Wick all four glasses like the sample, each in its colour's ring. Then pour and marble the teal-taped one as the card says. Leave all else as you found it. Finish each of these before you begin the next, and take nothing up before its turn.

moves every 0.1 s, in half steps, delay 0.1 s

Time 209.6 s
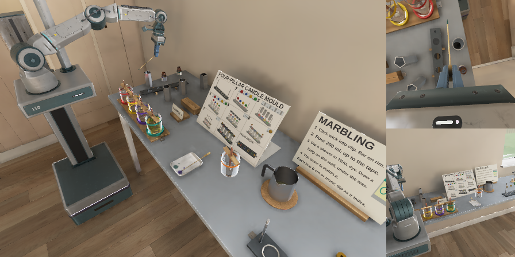C541 R433644599478597489456500590008e366579570

B487500502
hold
hold
hold
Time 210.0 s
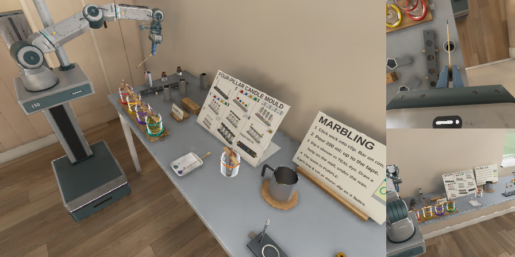C541 R430644604478597489456500590008e364579573

hold
hold
hold
hold
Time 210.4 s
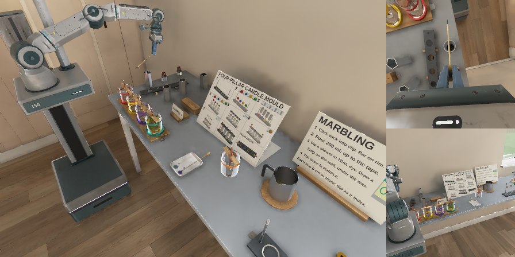C541 R430644603478597489456500590008e364579573

R519484512509492485500
R540470523517484468500
R556466536527476452500
R568478543534470446500
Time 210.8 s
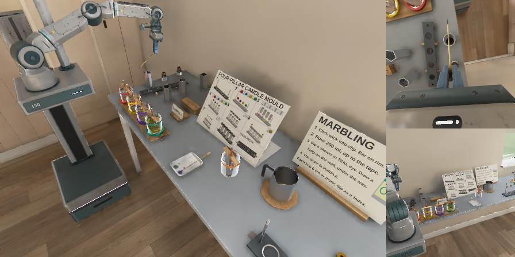C541 R436641607493600496449500586008e359570574

R573484549540468445500
R570486550543468445500e479448488
R569488548544472450500e498462476
R561490545540476458500
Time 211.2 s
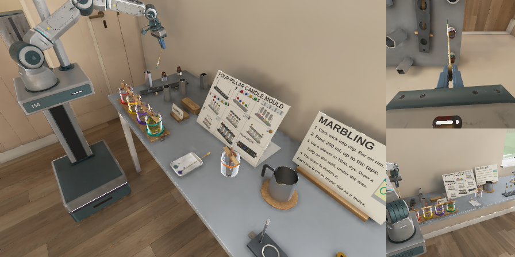C541 R450638617528592527431499572008e355560572

R548492532529482472500
R531494522518490483500
R514496511509496492500
hold
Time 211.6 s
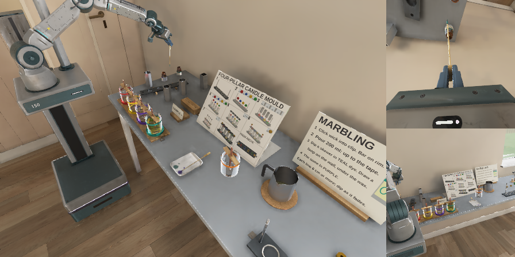C541 R459636623539579547424500565008e359559567

R500500500
hold
R502500504
R512504517502500497500
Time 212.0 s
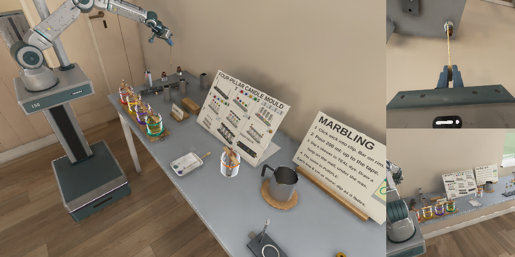C541 R459636624540579547424500564008e359559567

R525510532508500493500
R535514543510498490500
R537514544510500490500
R531520539509500492500
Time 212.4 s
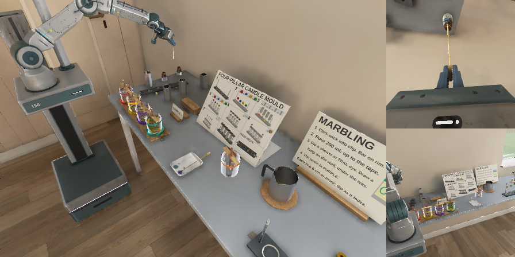C541 R465638630543574551423500564008e364568567

R522530530508500493500
R513542513
R503548502e508530506
R499550502
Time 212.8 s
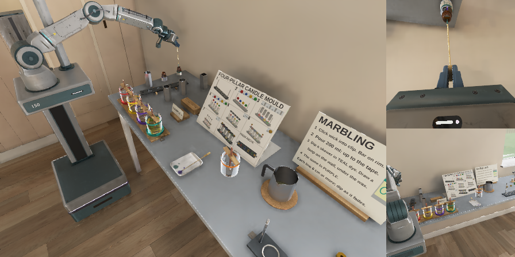C541 R469645636546571554423500564008e367576568

R499550502
R500538500
R500524497
R498510499
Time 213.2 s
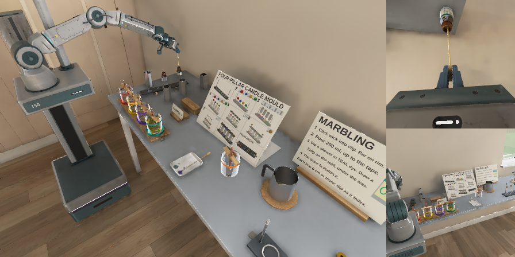C541 R469655636546571554423500564008e369580568

hold
hold
hold
R498472499
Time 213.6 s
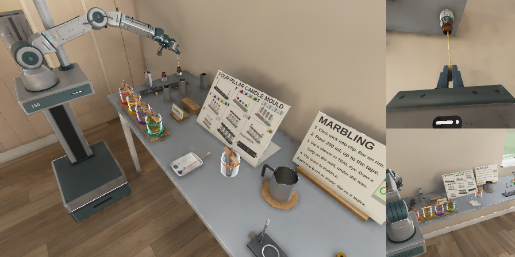C541 R469656636546571554423500564008e369581568

R500446500
R500424500
R498422499
R497418490
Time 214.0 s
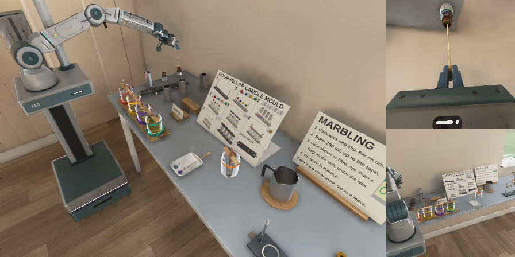C541 R469644636546571554423500564008e366574568

R493422477499502502500
R487432445499506502500e472428484
R479446413499506502500e468410470
R473464388499508502500
